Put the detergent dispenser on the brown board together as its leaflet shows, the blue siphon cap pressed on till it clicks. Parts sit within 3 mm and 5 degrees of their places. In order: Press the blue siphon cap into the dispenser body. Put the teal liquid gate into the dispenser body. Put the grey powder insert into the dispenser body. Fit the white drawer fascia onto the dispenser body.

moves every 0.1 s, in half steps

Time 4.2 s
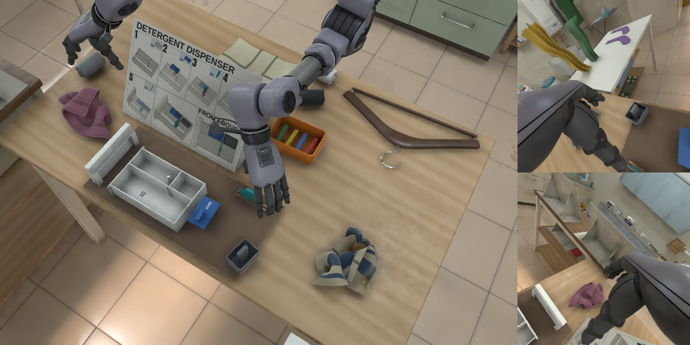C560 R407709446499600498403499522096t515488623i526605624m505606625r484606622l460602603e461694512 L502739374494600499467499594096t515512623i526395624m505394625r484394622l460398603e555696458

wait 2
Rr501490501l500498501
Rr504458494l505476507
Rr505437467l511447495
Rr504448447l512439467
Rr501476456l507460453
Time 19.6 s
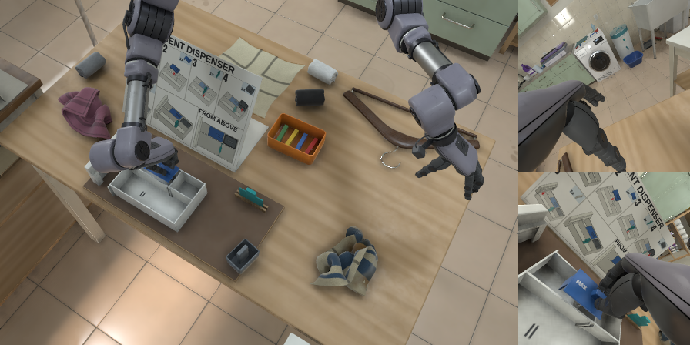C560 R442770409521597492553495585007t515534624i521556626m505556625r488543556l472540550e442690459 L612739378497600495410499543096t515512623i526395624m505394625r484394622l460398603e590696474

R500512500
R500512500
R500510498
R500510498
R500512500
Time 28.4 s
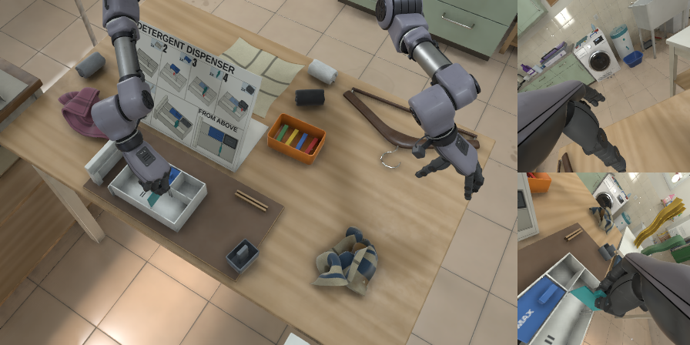C560 R439761390487598482584502446005t514535625i521555627m505556625r488543556l472540551e424683485 L612739378497600495410499543096t515512623i526395624m505394625r484394622l460398603e590696474

R498498502502502496500
R494498504502504492500
R494498504500504492500i499486494m500494497
R498498502500502496500
R500502498
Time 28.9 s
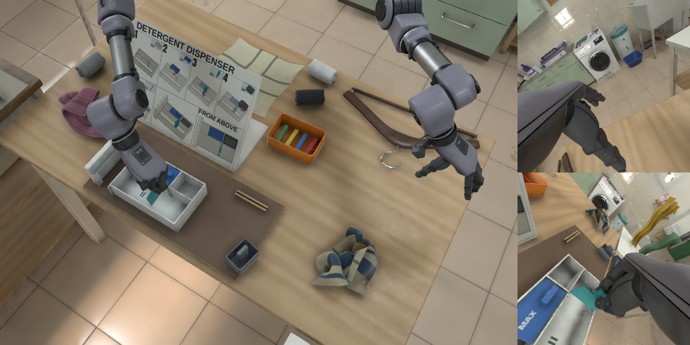C560 R438761391491598484583498444005t514535625i521554626m505556625r488543556l472540551e422681484 L612739378497600495410499543096t515512623i526395624m505394625r484394622l460398603e590696474

R498506496
R498510496
R498510496
R498510494
R496510496
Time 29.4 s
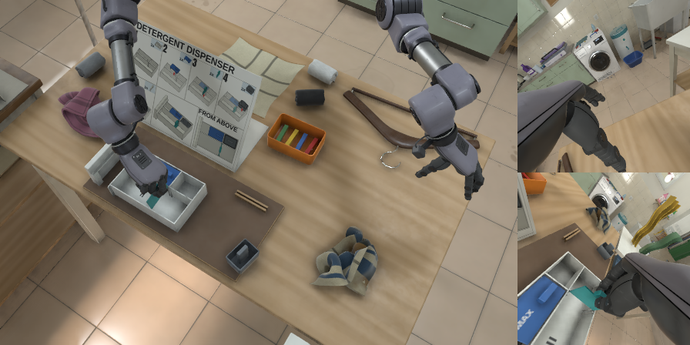C560 R438763389491598484583498444005t514535625i521554626m505556625r488543556l472540551e424683483 L612739378497600495410499543096t515512623i526395624m505394625r484394622l460398603e590696474

R498510500498500502500
R502508504494500504500
R504508506494500504500
R504510506494500504500
R504510504494500504500
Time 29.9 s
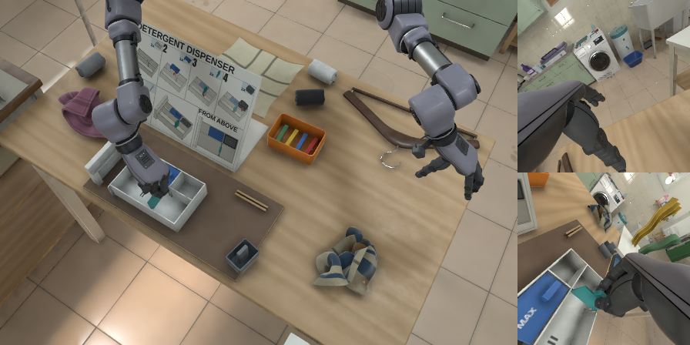C560 R438766390488597479583498444005t514535625i521554626m505556625r488543556l472540551e425685485 L612739378497600495410499543096t515512623i526395624m505394625r484394622l460398603e590696474

R504510506494500504500
R502510504
R502512502
R500512500
R500512500
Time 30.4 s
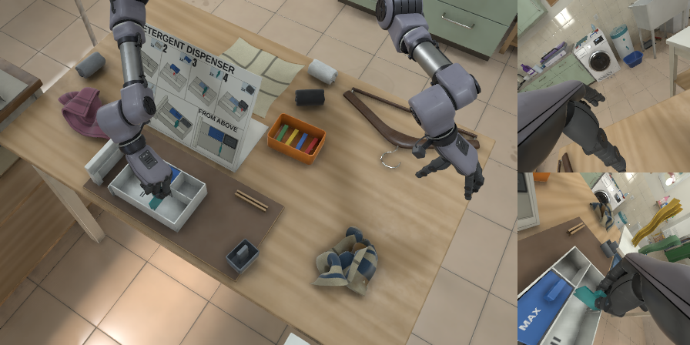C560 R439769391487596477583498444005t514535625i521554626m505556625r488543556l472540551e427686486 L612739378497600495410499543096t515512623i526395624m505394625r484394622l460398603e590696474

R500510500
R500510500
R500512500
R500512500i499485494
R500512500
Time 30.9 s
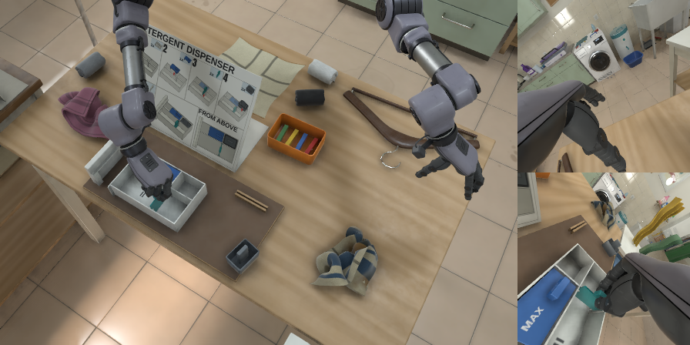C560 R439772391487596477583498444005t514535625i521554626m505556625r488543556l472540551e429688485 L612739378497600495410499543096t515512623i526395624m505394625r484394622l460398603e590696474

R500510500
R500510500
R500512500
R500512500
R500510500
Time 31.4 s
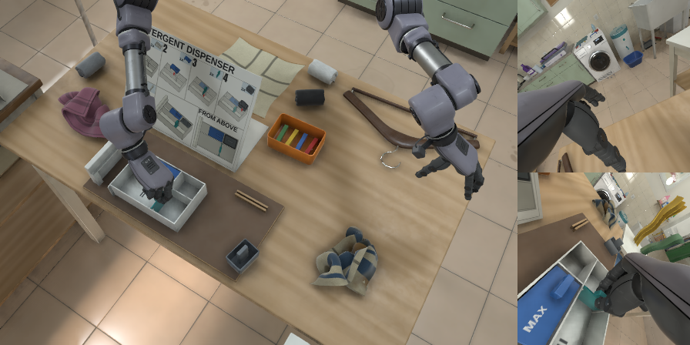C560 R439775391487596477583498444005t514535625i521554626m505556625r488543556l472540551e431689484 L612739378497600495410499543096t515512623i526395624m505394625r484394622l460398603e590696474

R500506502
hold
R500502500
R500502500
Rt503515495i499487495m500496498
Rt501506498i500494498m500498499
R500500500t500499500i500501500m500501500
R500496500
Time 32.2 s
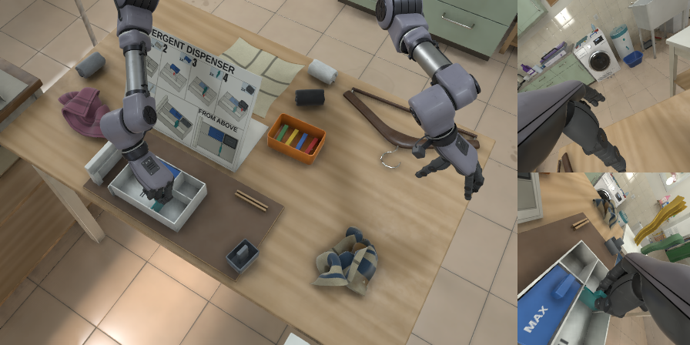C560 R439775391487596477583498444007t514534625i521555626m505556625r488543556l472540551e432690483 L612739378497600495410499543096t515512623i526395624m505394625r484394622l460398603e590696474

R498490502i500501500m500501500
R498474500t500499500i500501500m500501500
R500456500t500498500i500502500m500502500
R506448496498502500500t500494500i501507499m500506500r500499502l500499502
R516448491t501493500i501510499m500509500r500499505l500499504
